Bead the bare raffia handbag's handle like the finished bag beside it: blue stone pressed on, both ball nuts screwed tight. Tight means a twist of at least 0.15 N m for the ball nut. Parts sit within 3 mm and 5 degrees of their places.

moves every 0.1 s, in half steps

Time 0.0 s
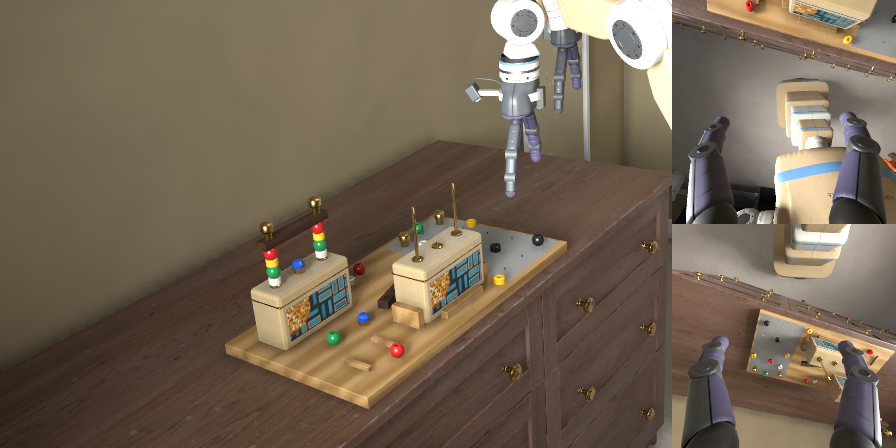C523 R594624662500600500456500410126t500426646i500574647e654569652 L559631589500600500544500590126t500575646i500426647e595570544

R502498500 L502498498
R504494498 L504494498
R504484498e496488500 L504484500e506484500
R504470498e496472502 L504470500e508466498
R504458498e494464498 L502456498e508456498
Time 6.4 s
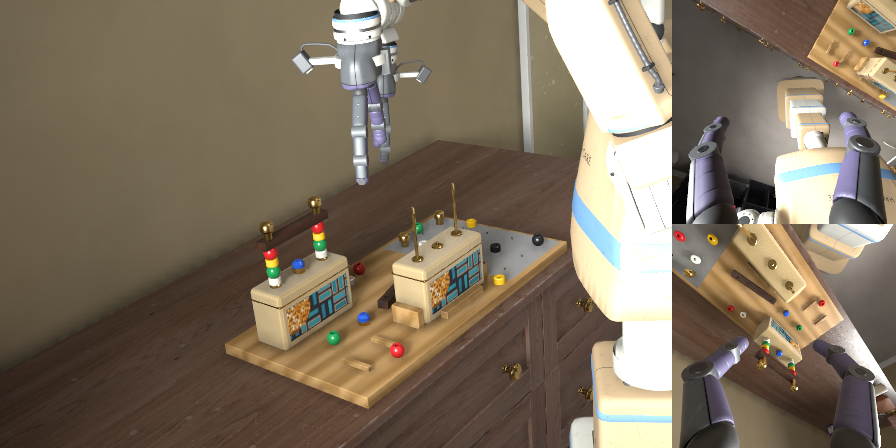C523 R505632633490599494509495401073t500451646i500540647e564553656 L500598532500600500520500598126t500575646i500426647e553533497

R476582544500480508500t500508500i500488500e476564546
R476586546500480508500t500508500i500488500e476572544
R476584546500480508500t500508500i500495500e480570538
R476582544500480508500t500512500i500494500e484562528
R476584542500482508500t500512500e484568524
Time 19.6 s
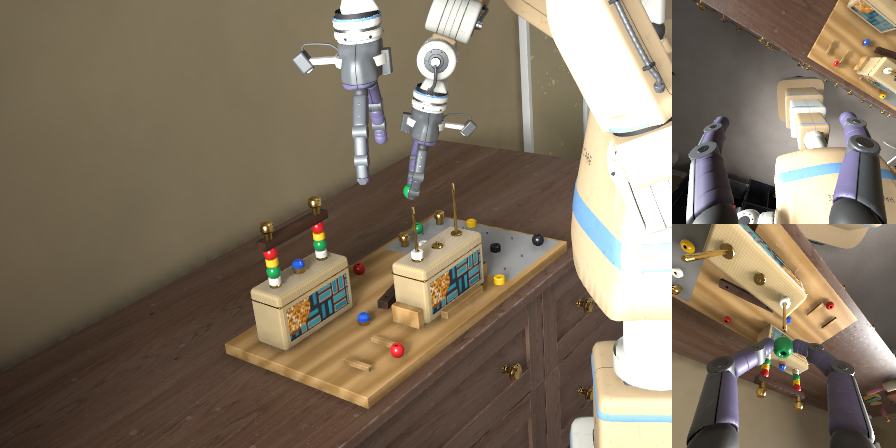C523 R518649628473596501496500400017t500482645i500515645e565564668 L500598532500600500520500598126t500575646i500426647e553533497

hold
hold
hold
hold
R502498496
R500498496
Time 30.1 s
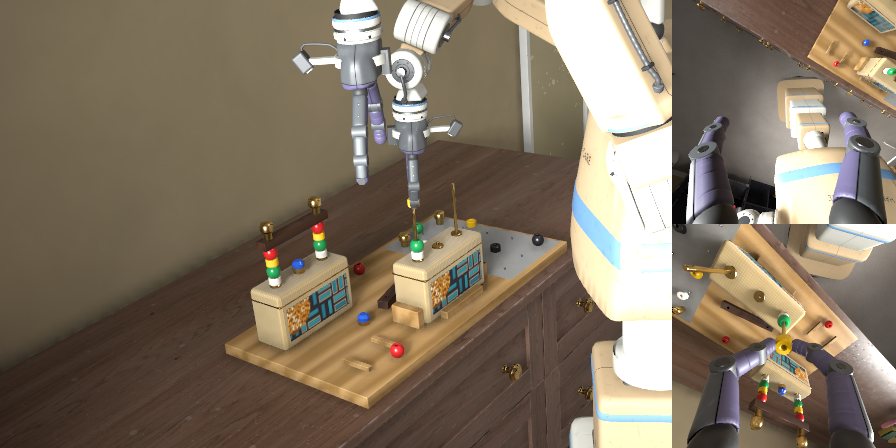C523 R518653627495600500495500400014t500484645i500515645e558565662 L500598532500600500520500598126t500575646i500426647e553533497

R502532498
R502550498
R502558498
R504556498t500511496i500484494e482530498
R504534498t500504499i500494498
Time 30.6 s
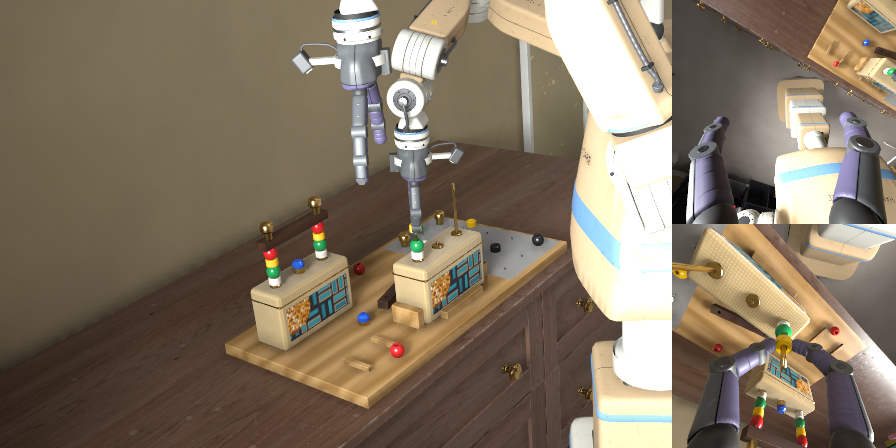C523 R517666627495600500495500400015t500484645i500515645e554573662 L500598532500600500520500598126t500575646i500426647e553533497

R504512498t500499500i500501500
Rt500497500i500503500
R502498498
hold
Rt500499500i500502500
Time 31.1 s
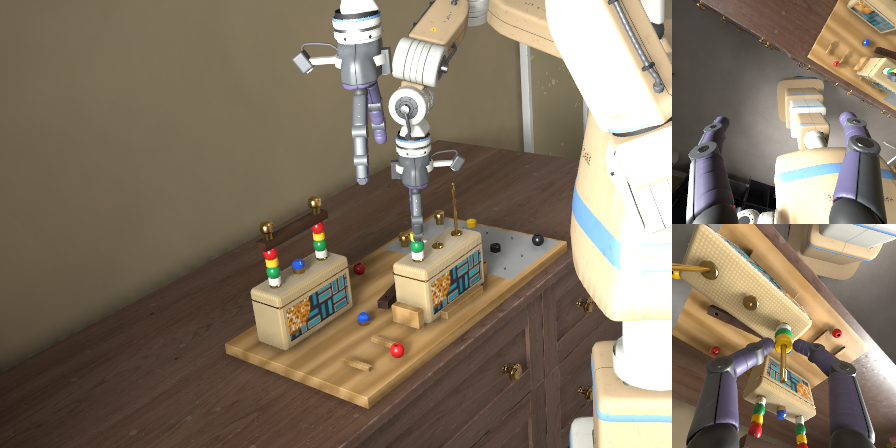C523 R518668627495600500495500400021t500480645i500518646e554573662 L500598532500600500520500598126t500575646i500426647e553533497

R502494500500498500500t500495500i500506500
R498474502500488500500i500506501
R492456500502476500500t500496501i500505501
R478468478502466500500
R466490450502458498500
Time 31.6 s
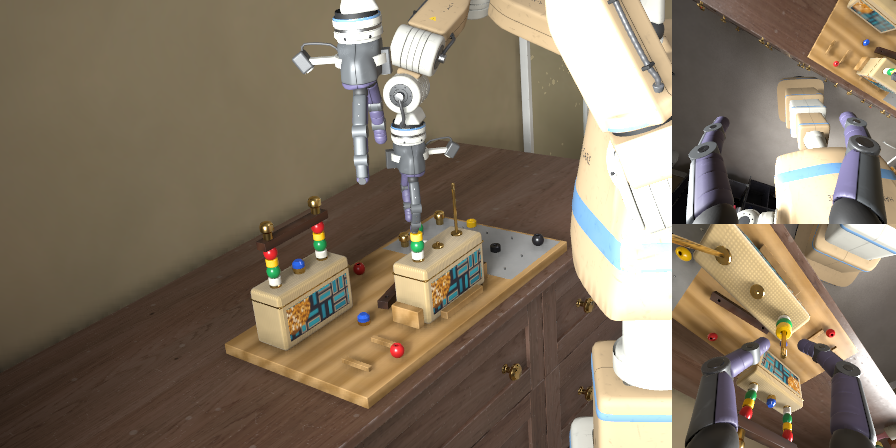C523 R515663626495600500512500401032t500475646i500524646e554570660 L500597533500600500520500598126t500575646i500426647e553533497

R468510436502456498500
R478520434502456498500i500501500
R486528436502456498500
R492534442502456500500
R492542448500454500500
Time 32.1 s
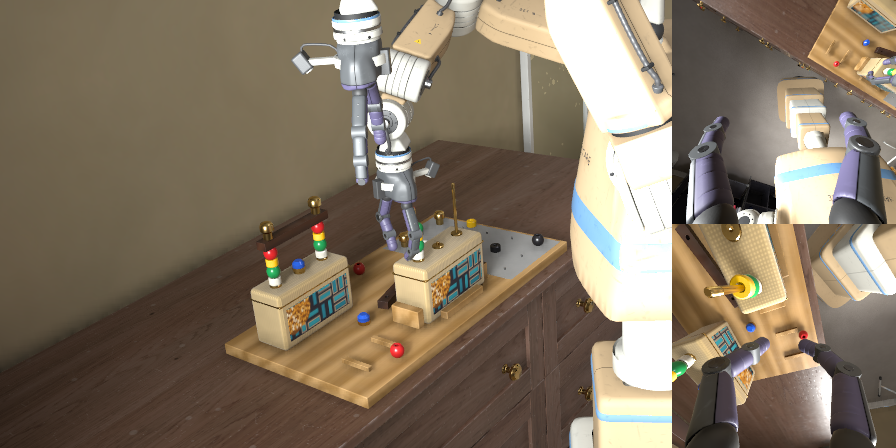C523 R509669609498600501551502414033t500475646i500525646e544574644 L500598532500600500520500598126t500575646i500426647e553533497

R492548452500456498500e476526448
R490552456500456498500
R488556460500456500500
R486562462500456500500
R486562466500458500500e482558458
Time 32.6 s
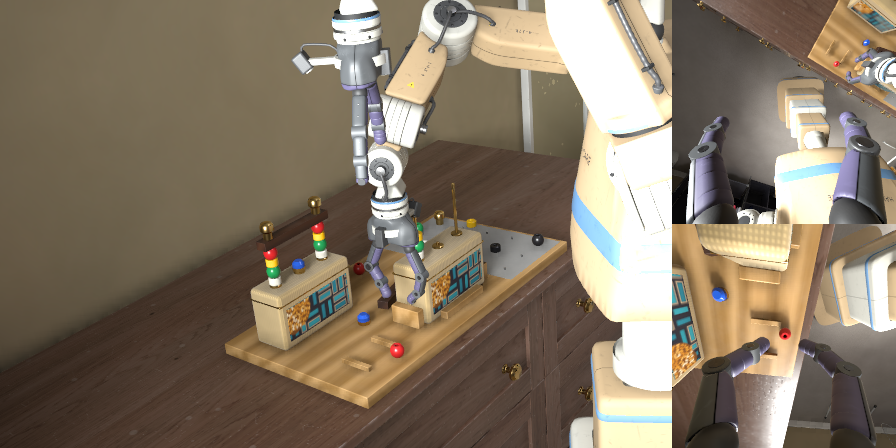C523 R505685597500600500582500443033t500475646i500525646e538583629 L500598532500600500520500598126t500575646i500426647e554533497

R488554470500466500500e486560466
R492544478500476500500e490554476
R496524488500488502500
hold
hold
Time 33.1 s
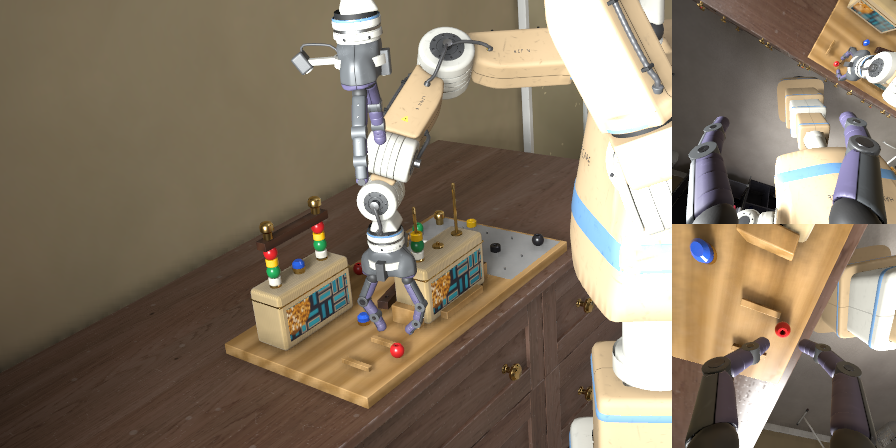C523 R503695592500600500592500460033t500475646i500525646e536594624 L500598532500600500520500598126t500575646i500426647e554533497

hold
hold
hold
R504498502
R504498504
hold
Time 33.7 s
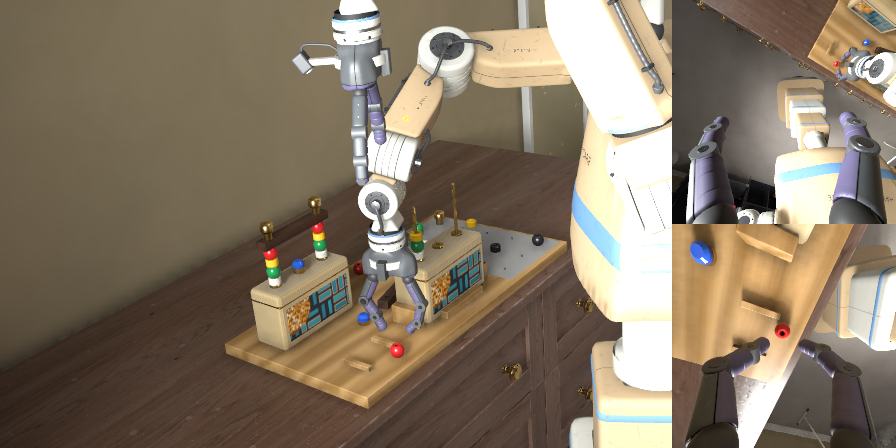C523 R503695592500600500591500459033t500475646i500525646e536594624 L500598532500600500520500598126t500575646i500426647e553533497

hold
hold
R502518500e498524496
R502538502e498546498
R502544502
R502540502t500506500i500494500
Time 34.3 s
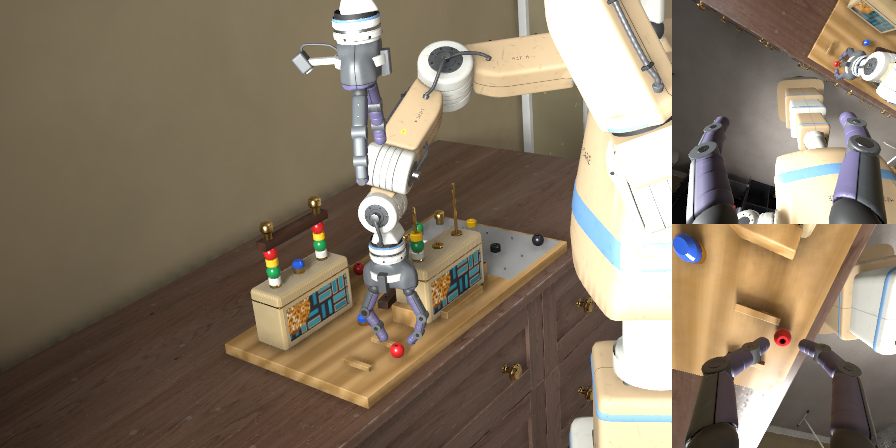C523 R503702593500600500591500459033t500475646i500525646e536600624 L500598532500600500520500598126t500575646i500426647e553533496

R502528500i500489500
R502514498t500506500
Rt500506500i500495500
Rt500504499i500496499
Rt500510496i500488495
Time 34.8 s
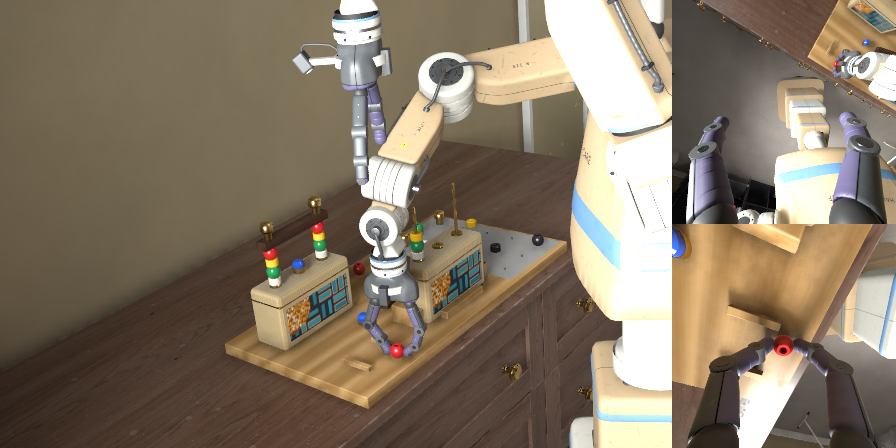C523 R503706592500600500591500459019t500481647i500517647e536604623 L500598532500600500520500598126t500575646i500426647e553533496

R504498502t500515493i500479490
Rt500516493i500477489
R504492502t500516493i500476489
R504468504
R506442508
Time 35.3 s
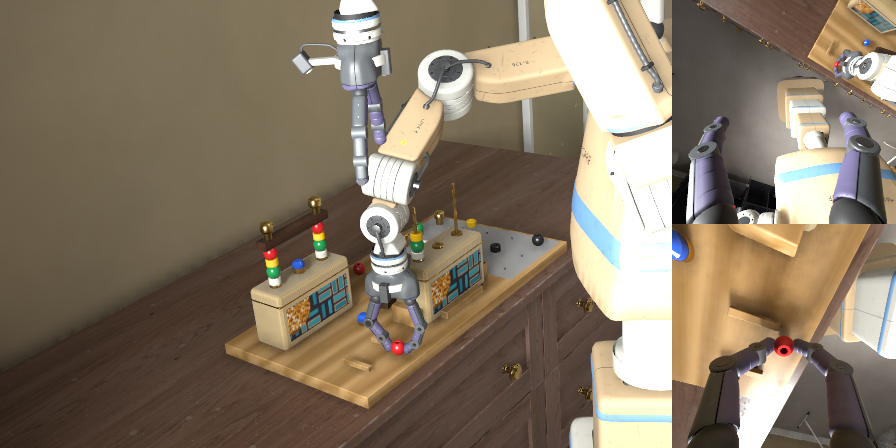C523 R503704593500600500591501459017t500483646i500516646e536602624 L500598532500600500520500598126t500575646i500426647e553533496

R512420520
R518408534
R522402542
R524404546
R526406548500504498500
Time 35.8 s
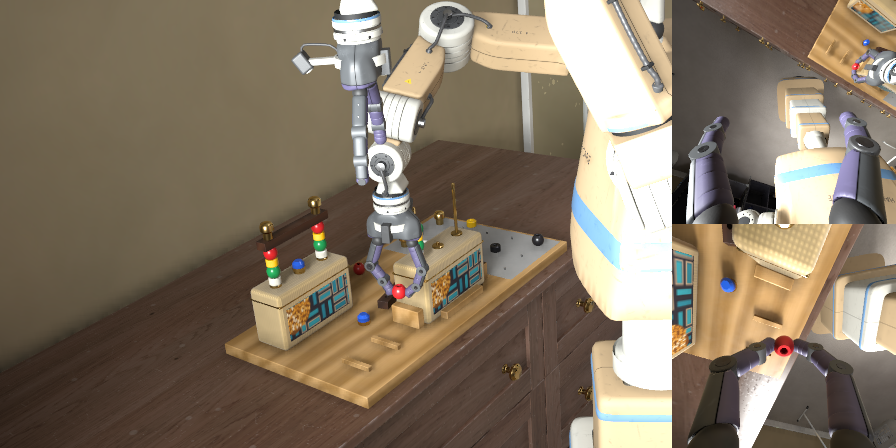C523 R507680602499600500591501459017t500483646i500516646e540584638 L500598532500600500520500598126t500575646i500426647e553533496

R526406548500508498500
R524406546500512498500
R522406548500514498500
R524410554500512498500e546438534
R528422560500512498500e550442534
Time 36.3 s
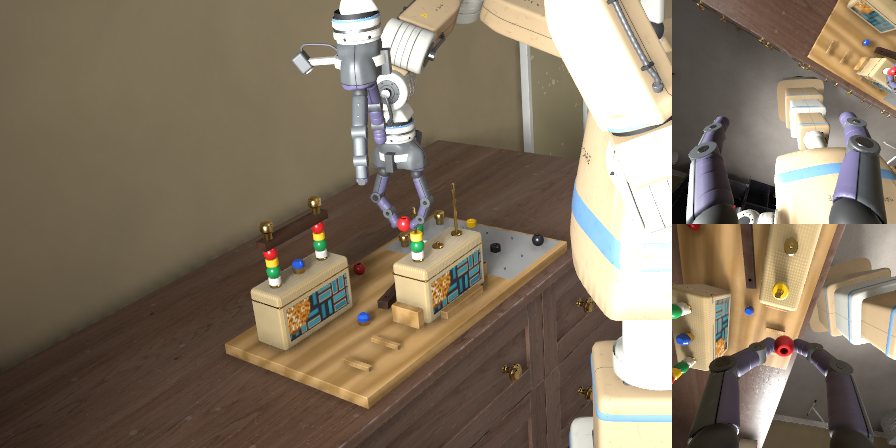C523 R513655616499600500587501451017t500483646i500516646e550567652 L500598532500600500520500598126t500575646i500426647e553533496

R526450558500510498500
R522476550
R512492528500502498500
R504496508
hold
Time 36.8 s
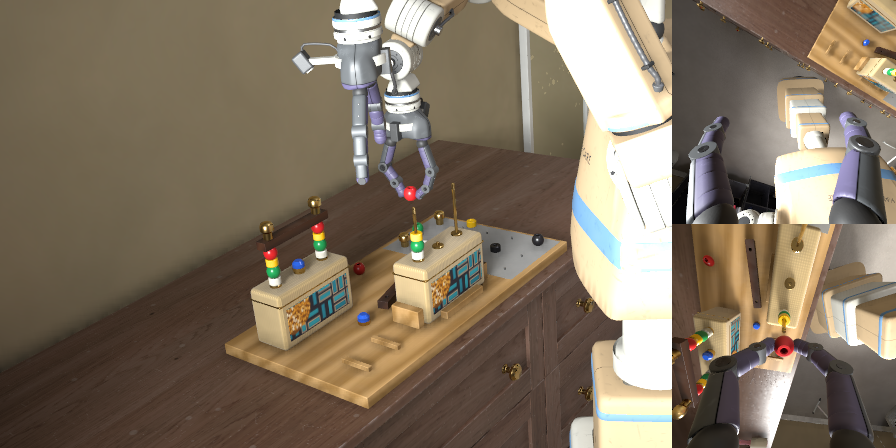C523 R517649626500600499584500446017t500483646i500516646e558563659 L500598533500600500520500598126t500575646i500426647e553533497

hold
hold
hold
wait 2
R502498496
hold
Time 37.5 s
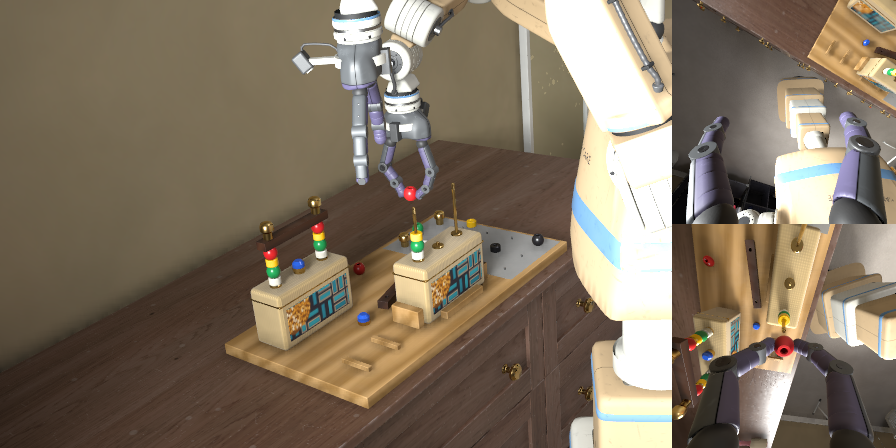C523 R517649626500600500584500446017t500483646i500516646e557563659 L500598532500600500520500598126t500575646i500426647e553533497

hold
hold
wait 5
R508506506
R510514510
R508516508
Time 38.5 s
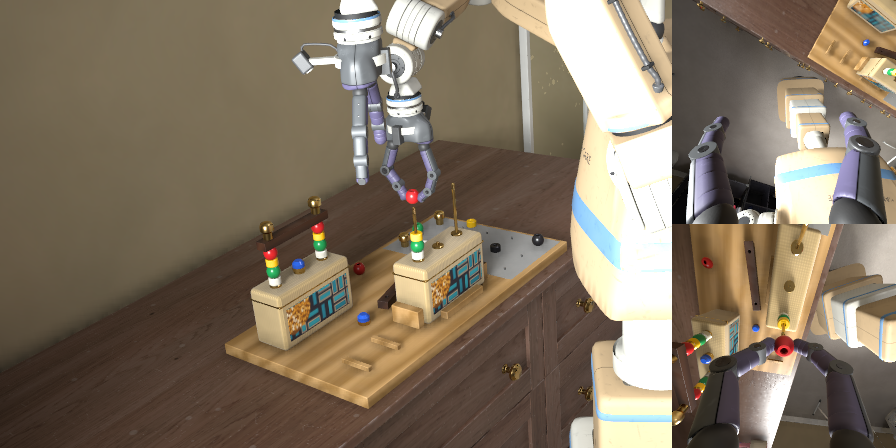C523 R517651627500600500584500446017t500483646i500516646e558564661 L500598532500600500520500598126t500575646i500426647e553533497

R504514502
R502512498
R502512498
R504524498
R504538498
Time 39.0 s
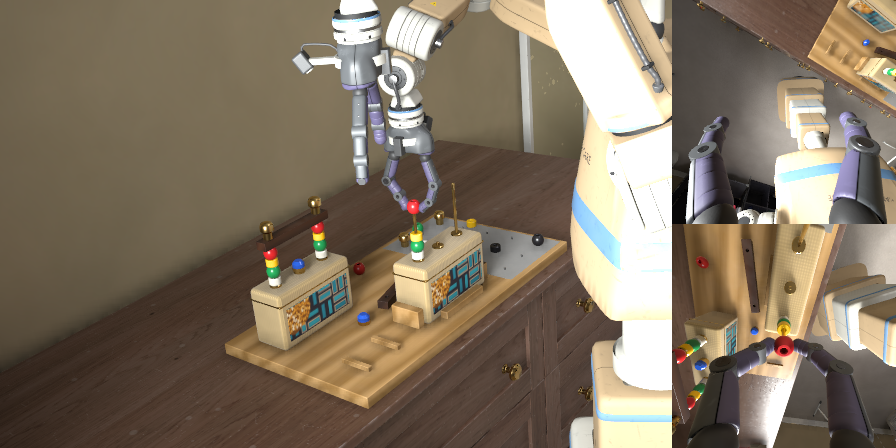C523 R518657627500600500584500446016t500483646i500516646e556567661 L500598532500600500520500598126t500575646i500426647e553533497

R504544498
R504542500t500512495i500481492
R504526500t500504499i500493498
R504510500t500499500i500501500
Rt500497500i500503500
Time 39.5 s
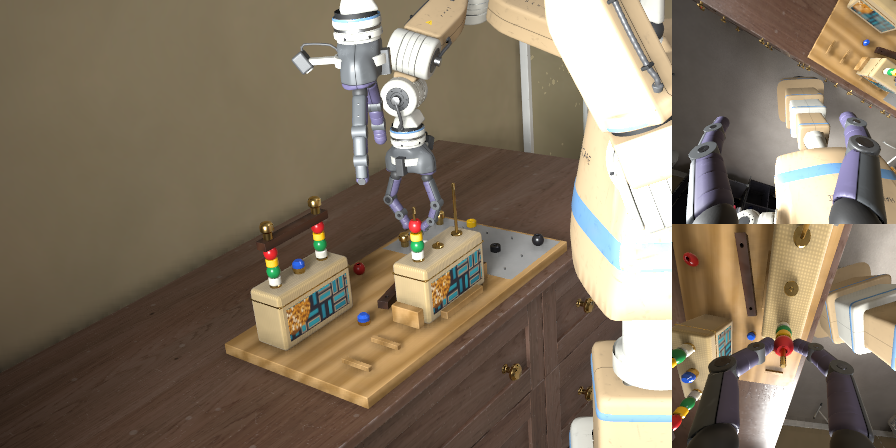C523 R518665628500600500584500446020t500481646i500517647e554573662 L500598532500600500520500598126t500575646i500426647e553533497

Rt500496500i500505500
R502498498
Ri500503500
Rt500499500i500502500
Rt500499500
R506500510502496500500t500498500i500502500
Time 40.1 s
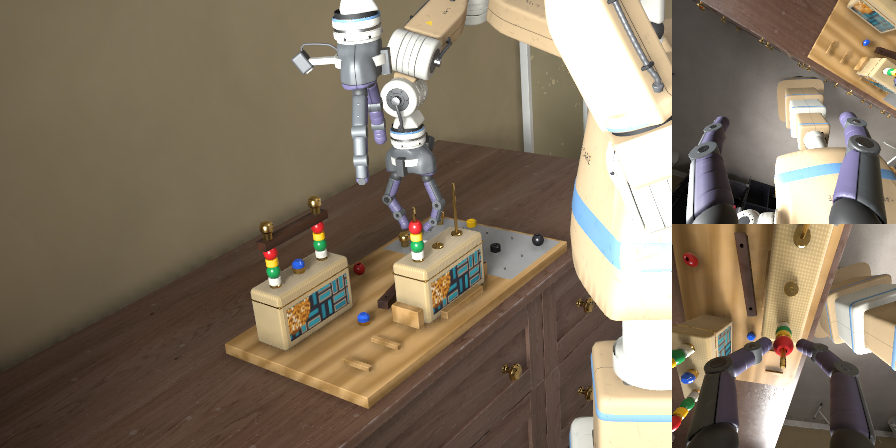C523 R518665628500600500584500446028t500477646i500522647e554573662 L500598532500600500520500598126t500575646i500426647e553533497

R512506534504490500500
R512518560506482502500e518504526
R508530580508472502500e520510530
R504534590510468502500e518526534
R500532590510466502500e518534536
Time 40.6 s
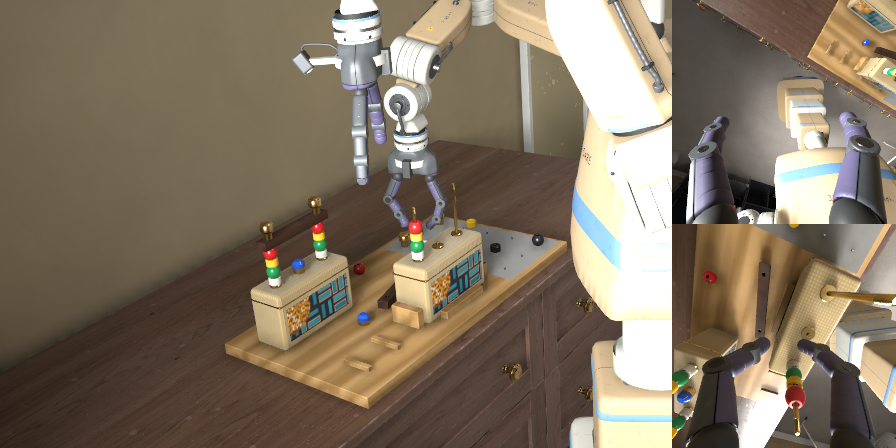C523 R519671645498600505593503464031t500476646i500524647e558576670 L500598532500600500520500598126t500575646i500426647e553533497

R500532588512464500500e518530532
R504530586512464500500e518534530
R510532584512464500500e522534532
R516532580512466500500e526534532
R518534580514466500500e528542532
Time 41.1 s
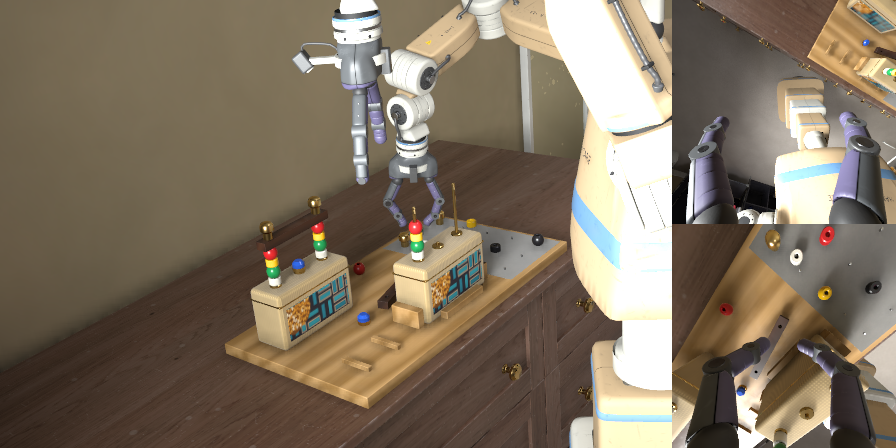C523 R520681669496599514600505497031t500476646i500524647e565585679 L500597533500600500520500598126t500575646i500426647e553533497

R522538582514464498500e534546534
R524540582512466498500e534546530
R522542582512468498500e530544524
R518538578512472498500e524540518
R512528560508480498500e518528512
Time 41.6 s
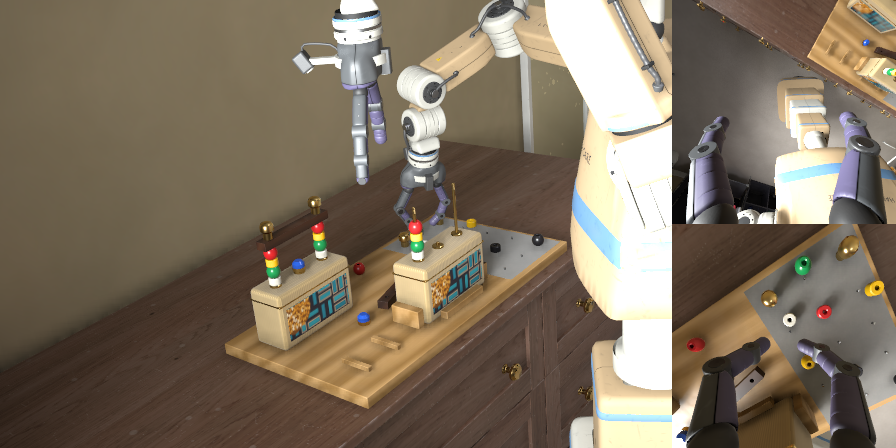C523 R524692691493597522597501525031t500476646i500524647e574596687 L500598533500600500520500598126t500575646i500426647e553533496

R506514536506488500500
R504504514
hold
R500496496500500500500
hold
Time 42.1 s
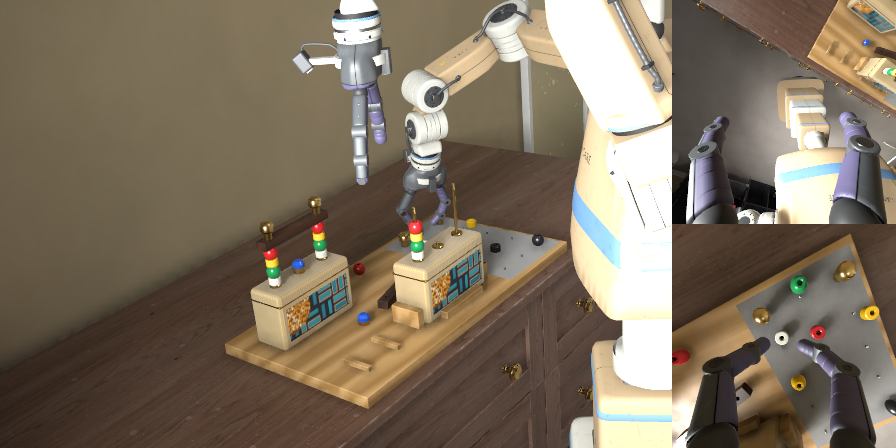C523 R525695698492597524595500532031t500476646i500524647e576598688 L500598532500600500520500598126t500575646i500426647e553533496

hold
R500516496
R500536496e488534494
R502542498
R502540498t500506500i500494500
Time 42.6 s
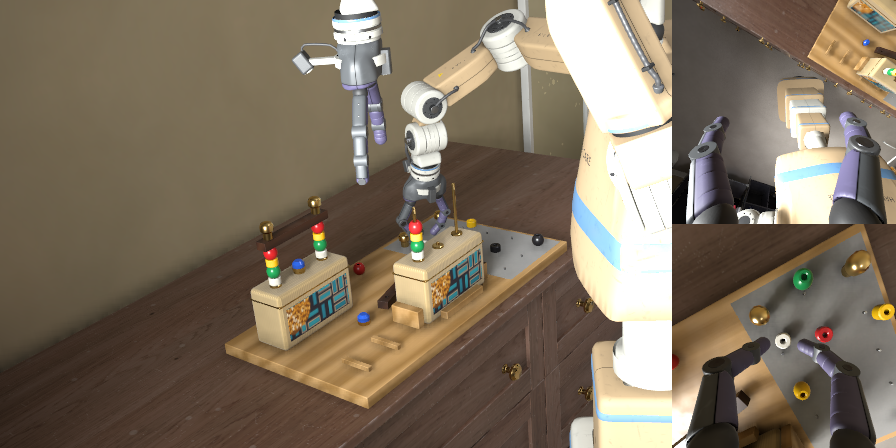C523 R525702698492597524595500532031t500476646i500524647e574603687 L500598532500600500520500598126t500575646i500426647e553534497

R502526496t500502499i500497499
R502512496t500507498i500490497
Rt500505500i500495500
Rt500503501i500497501
Rt500501500i500499500
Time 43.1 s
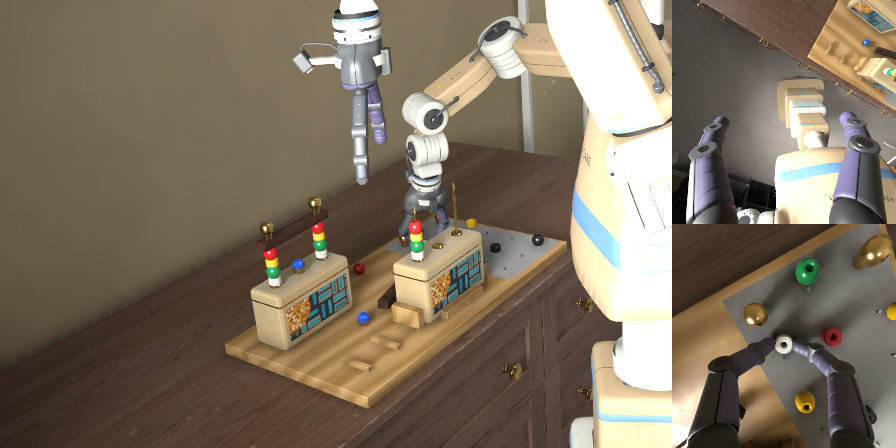C523 R525706697492597524595500532019t500482646i500518646e573605687 L500598532500600500520500598126t500575646i500426647e553534497

Rt500506497i500489495
R502492498t500512494i500480491
R502468490t500513494i500479491
R504442480t500514494i500479491
R508422464500502500500
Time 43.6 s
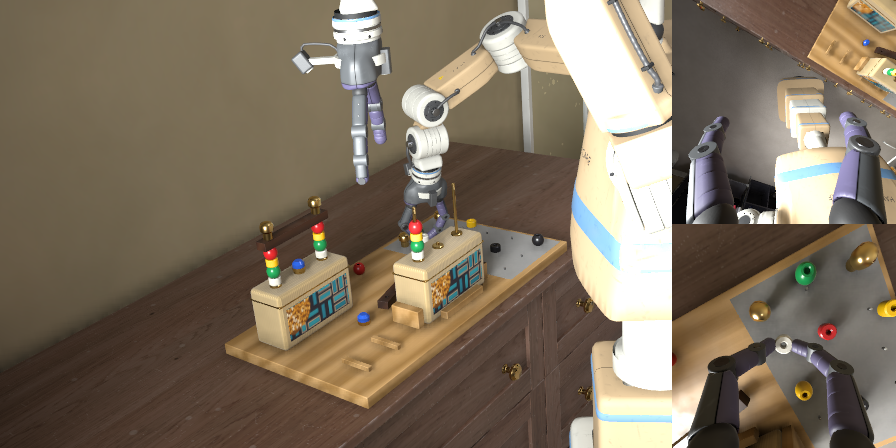C523 R525700696491597524595500532015t500483645i500515645e575602688 L500598533500600500520500598126t500575646i500426647e553534497

R512408448500504500500
R514408440500506498500
R514408436500510498500e486442488
R514410434500510498500e478424478
R516410434500510498500e480416472
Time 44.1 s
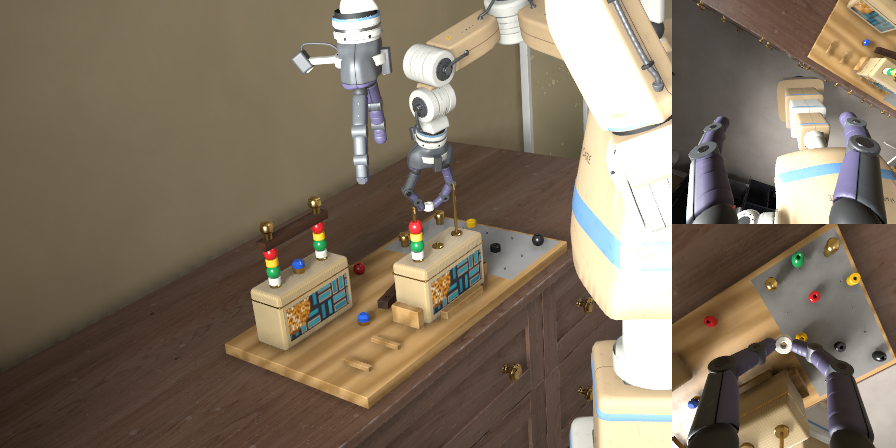C523 R528676680492597525596501527015t500483645i500515645e575588687 L500598533500600500520500598126t500575646i500426647e553533497

R518412434500512498500e484408464
R518410432500512498500e486404454
R518412432500510498500e490408448
R518416430498510496500e494412444
R520430420e494426442
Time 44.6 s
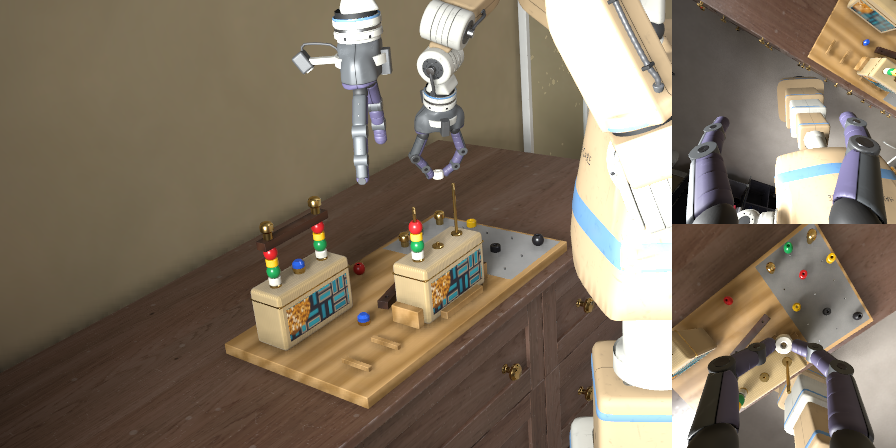C523 R533656665494596526598501518015t500483645i500515645e574563675 L500598532500600500520500598126t500575646i500426647e553533497

R524448412e490444446
R526480424
R524504444
R514508468
R506502488
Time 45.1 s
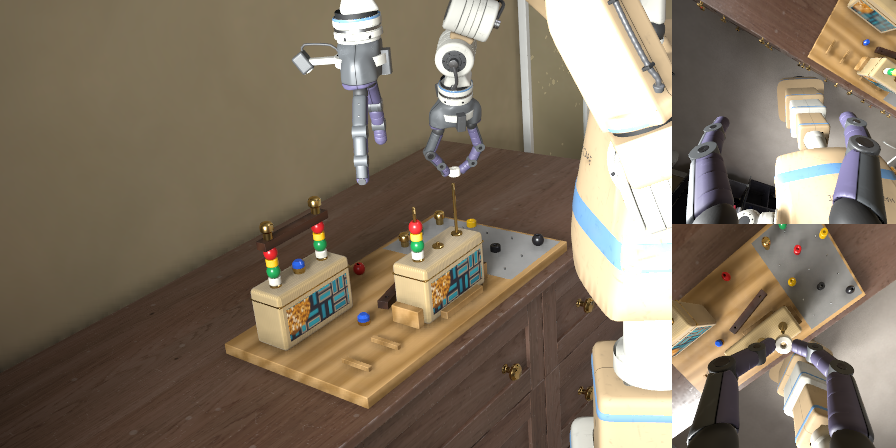C523 R539649647496597526599500516015t500483645i500515645e570555666 L500598532500600500520500598126t500575646i500426647e553533497

hold
hold
hold
hold
R500496496
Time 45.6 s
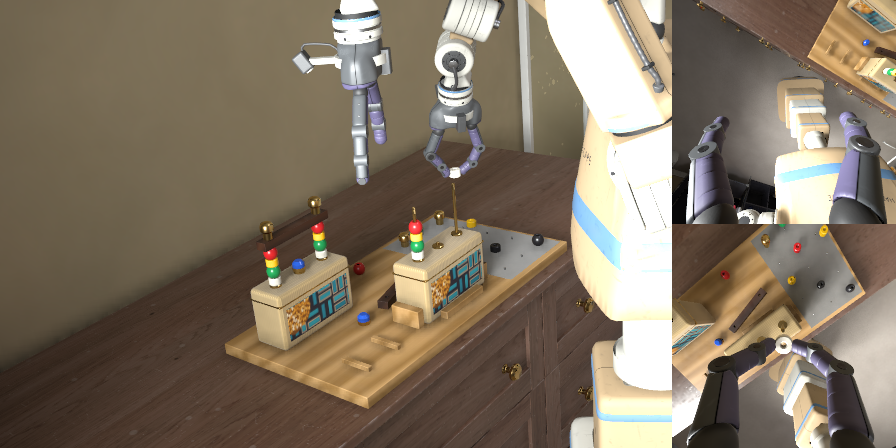C523 R539649647496597525599500516015t500483645i500515645e571555666 L500598532500600500520500598126t500575646i500426647e553533497

hold
hold
R502498496
hold
hold
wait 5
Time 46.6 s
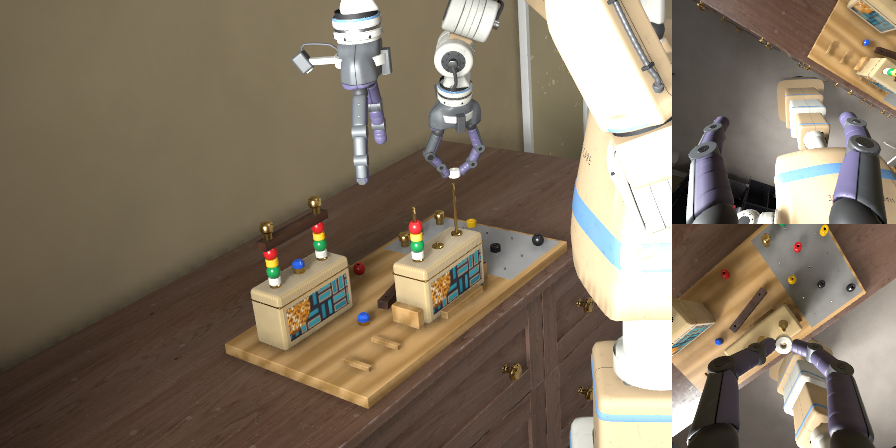C523 R538649647496597525599500516015t500483645i500515645e570555666 L500598532500600500520500598126t500575646i500426647e553533497

R502502508
R500508516
R500508514
R502508508
R502508504
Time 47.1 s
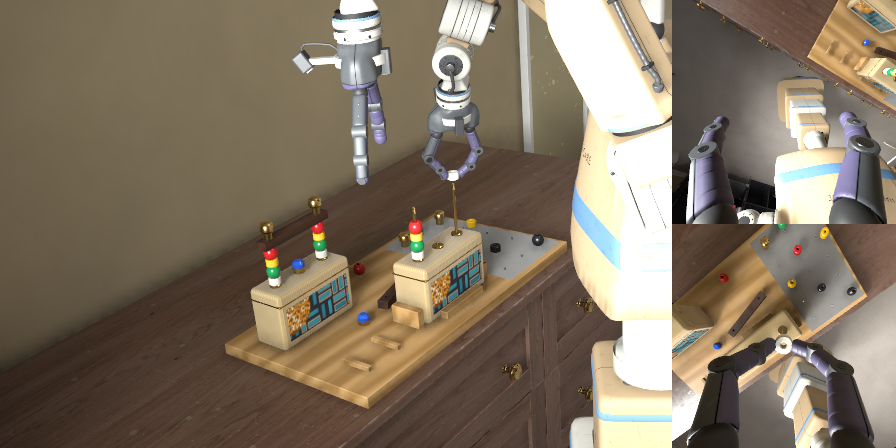C523 R538652650496597525599500516015t500483645i500515645e570557668 L500598532500600500520500598126t500575646i500426647e553533497

R502510500
R502510496
R502514496
R502530498
R502548498
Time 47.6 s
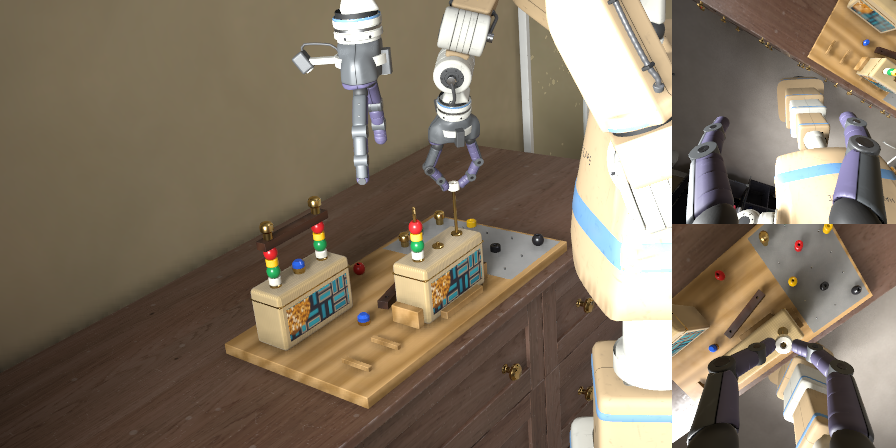C523 R538658650496597525599500516015t500483645i500515645e568561668 L500598532500600500520500598126t500575646i500426647e553533497

R502568498
R502580498e458550496
R502572498
R502556498t500510496i500485494
R504530498500500502500t500504499i500495498
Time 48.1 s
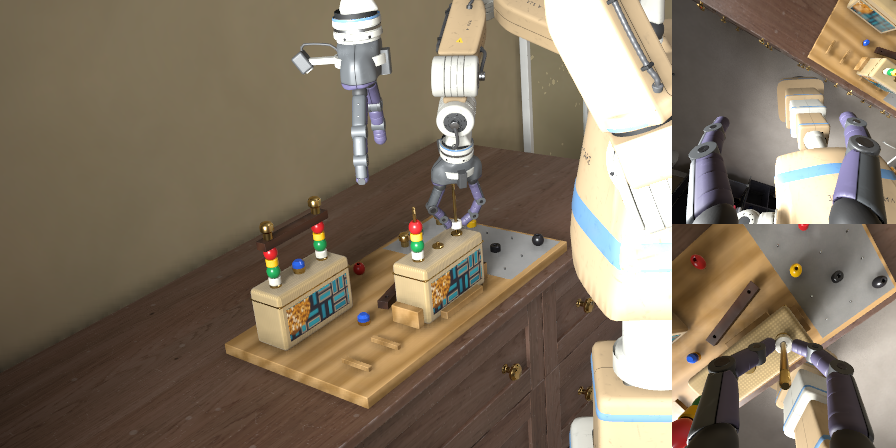C523 R538677650496597525599499516015t500483645i500515645e558573668 L500598532500600500520500598126t500575646i500426647e553533497

R502510498t500499500i500501500
Rt500497500i500503500
R502498498i500502500
hold
Ri500501500
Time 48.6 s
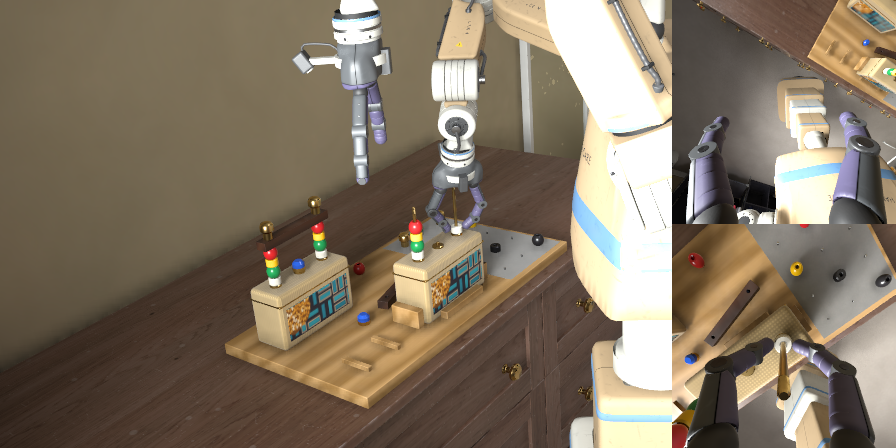C523 R538678650496597525599500516021t500480645i500518645e557574668 L500598532500600500520500598126t500575646i500426647e553533497

R502494502t500496501i500505501
R498484524t500495501i500506501
R494474550e540498538
R488480578e552514554
R482494598t500499500i500502500
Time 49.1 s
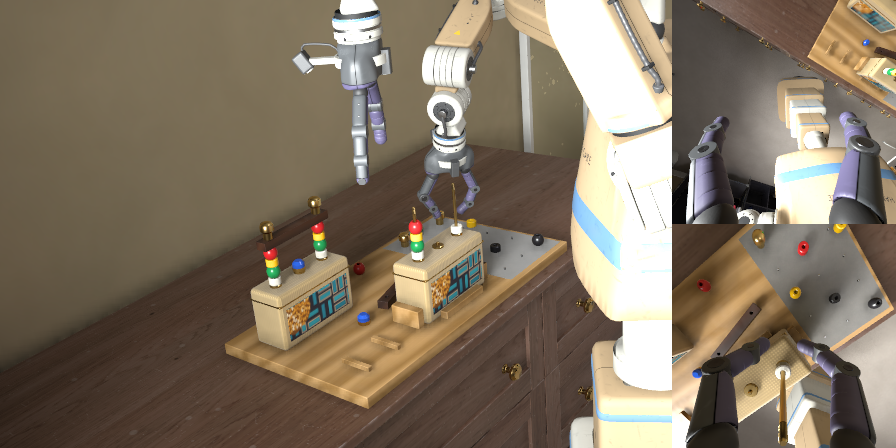C523 R536674660496597525599500516031t500475646i500523646e565575676 L500598532500600500520500598126t500575646i500426647e553533497

R478510604t500499500e544536546
R478522604e534544538
R480532600502504502500e524550530
R480538598502506502500e516558524
R484540598502508502500e508558516
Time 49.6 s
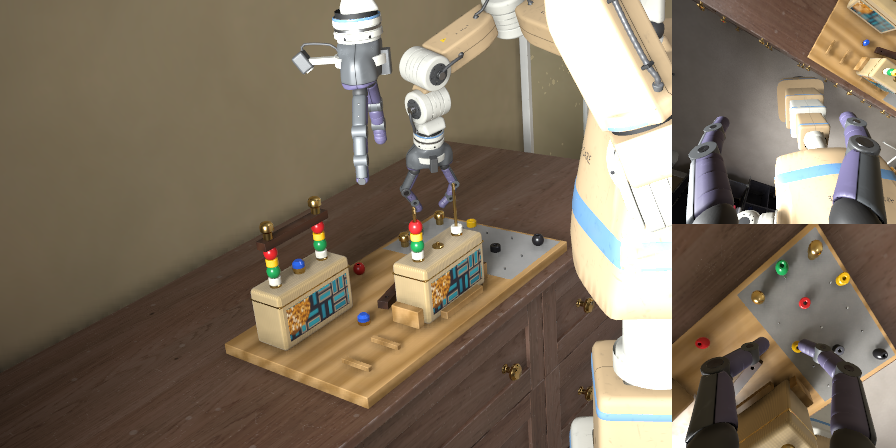C523 R529683691497597524599499513033t500474646i500525646e575586686 L500598532500600500520500598126t500575646i500426647e553533496

R484542600502512502500e498556508
R482544598504512502500e484552498
R484542594504510502500e474550490
R486532576502506502500
R488522554
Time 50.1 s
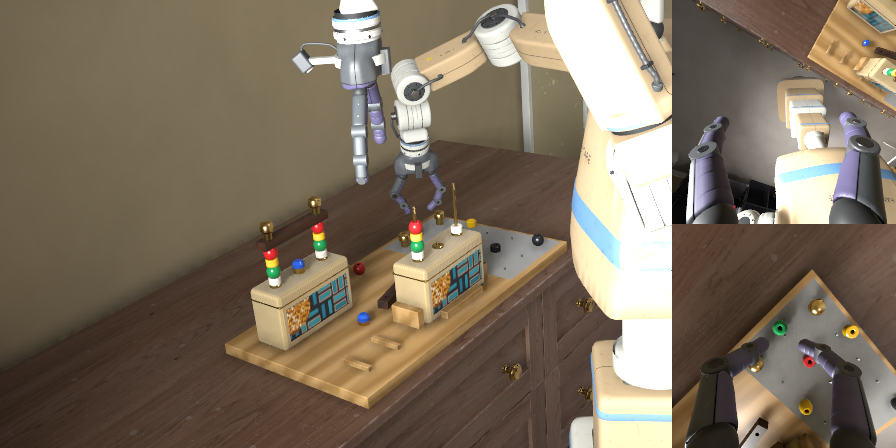C523 R525693715500597525600499504034t500474646i500525646e571599686 L500598533500600500520500598126t500575646i500426647e553533496

R492510526
R498500506
hold
hold
R500518498
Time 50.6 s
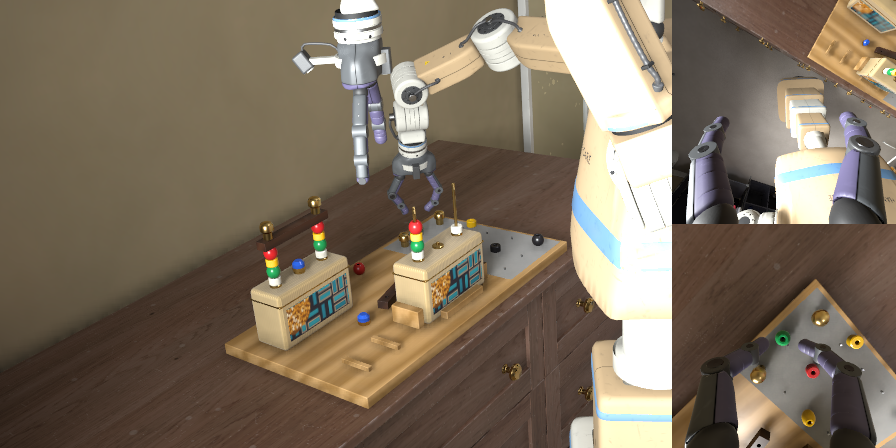C523 R523695718499597526600500504034t500474646i500525646e570601685 L500597532500600500520500598126t500575646i500426647e553533496

R500538498500502500500
R500544498
R500538496t500506500i500495500
R502524496t500502500i500499500
R502512496t500506498i500491498
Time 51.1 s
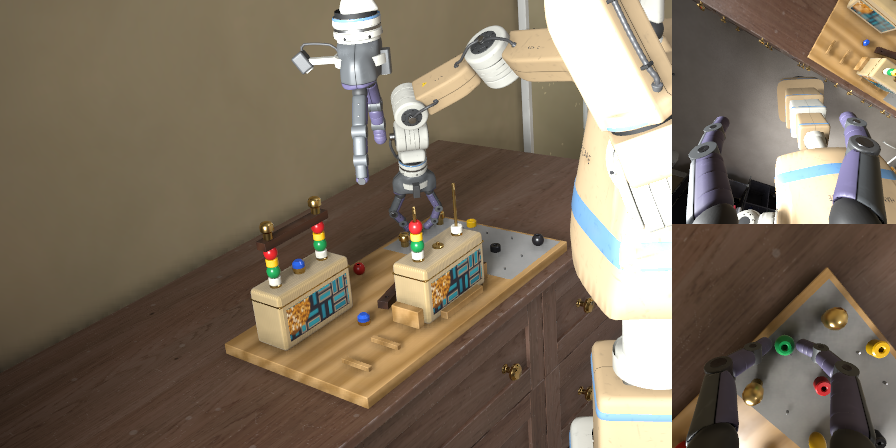C523 R523706718499597525600500503028t500478646i500522646e566608682 L500598533500600500520500598126t500575646i500426647e553533496

Rt500505500i500496500
R502498498t500504501i500497501
Rt500498501i500501501
Rt500504498i500491497
R504492494t500510495i500482493
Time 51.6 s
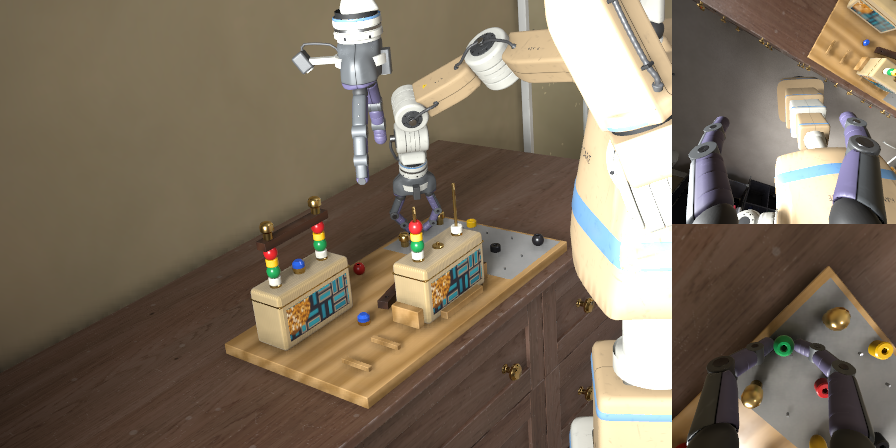C523 R523706718499597525600500503019t500481645i500517646e566609682 L500598532500600500520500598126t500575646i500426647e553533496

R506470482t500517494i500476490
R508444468t500511497i500485495
R512426448t500509497i500488496
R516418430t500510496i500485495
R516420422t500512495i500482493
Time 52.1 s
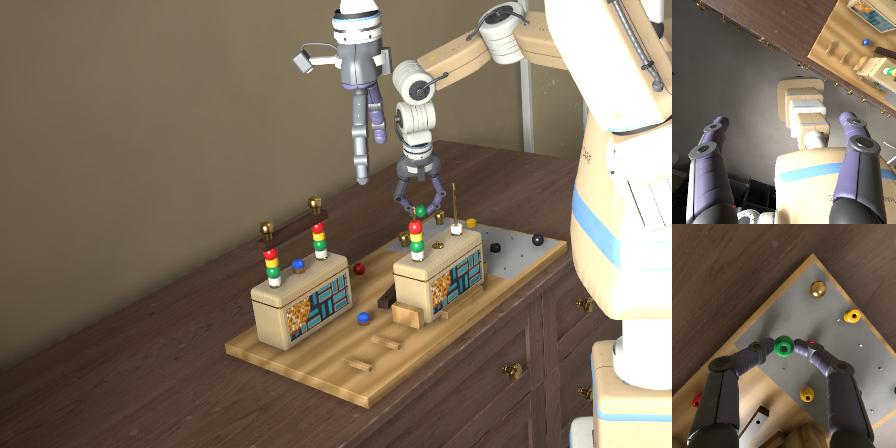C523 R526690706498597526600501504017t500483645i500517646e573599687 L500598532500600500520500598126t500575646i500426647e553533496

R516420420t500513495i500480492
R514420416t500515494i500478490e502452496
R516422416e492436486
R516424418500502498500e486430478
R516422416500504498500e482426470
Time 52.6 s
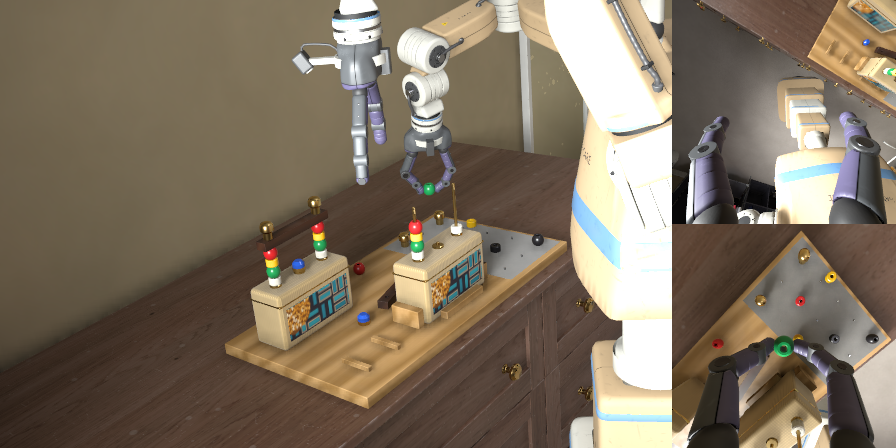C523 R530670685498596526600501503017t500483645i500516646e575584686 L500598532500600500520500598126t500575646i500426647e553533497

R516424418e482422462
R516422416498504496500e484412452
R518424414498506498500e486414444
R520430412498506498500e490422442
R522440404e486436442
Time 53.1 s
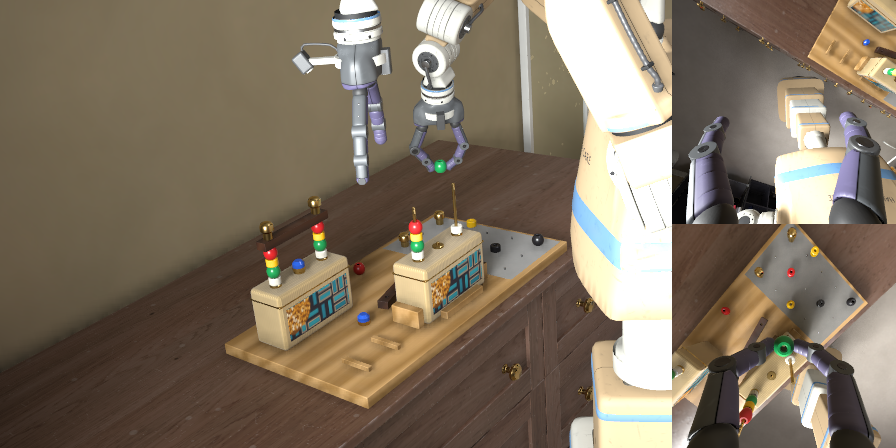C523 R534651662499596526600501500017t500483645i500516646e573561674 L500598532500600500520500598126t500575646i500426647e553533497

R522458404e480458448
R518484418
R514504438
R510508464
Rt500510496i500485494
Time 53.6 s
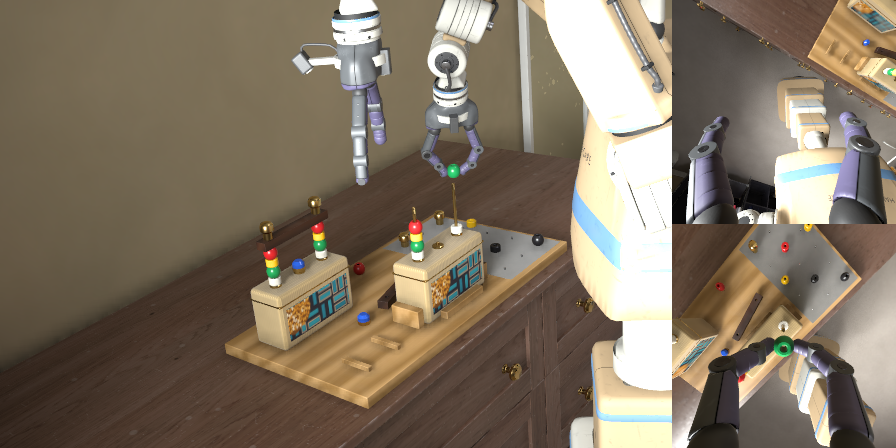C523 R538649647500597526600500499017t500483645i500516646e569555664 L500598532500600500520500598126t500575646i500426647e553533497

Rt500506498i500491497
hold
hold
hold
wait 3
R500502508
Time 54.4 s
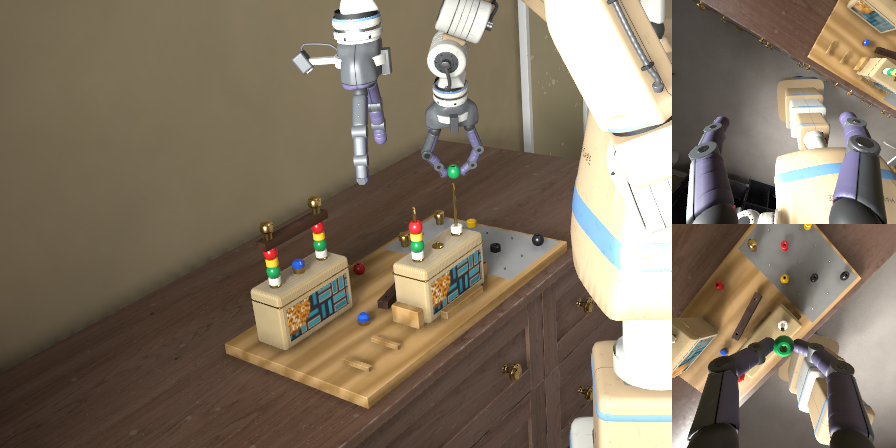C523 R538649647500597525600500499018t500482646i500517646e569556664 L500598532500600500520500598126t500575646i500426647e553533497

R500508516
R502510516
R502508512
R502508504
R502510498
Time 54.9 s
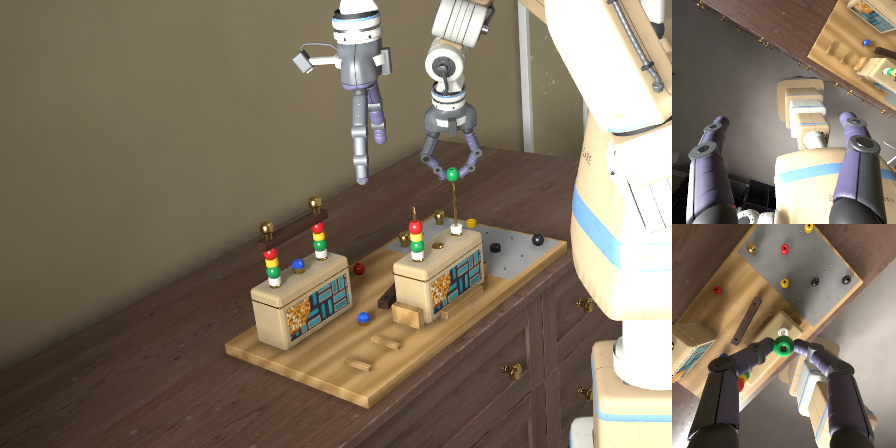C523 R538652650500597525600500499018t500482646i500517646e569558667 L500598533500600500520500598126t500575646i500426647e553533497

R502510496
R502512498
R502524498
R502540498
R502558498
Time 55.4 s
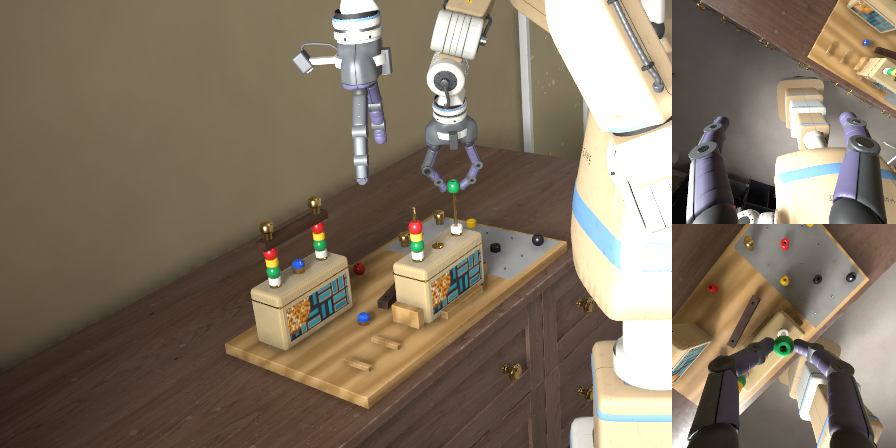C523 R538657650500597525600500499018t500482646i500517646e565562667 L500598532500600500520500598126t500575646i500426647e553533497

R502568498e464540494
R502560498t500507497i500490496
R502546496t500506498i500491497
R502526496t500502499i500497499
R502510498t500499500i500501500
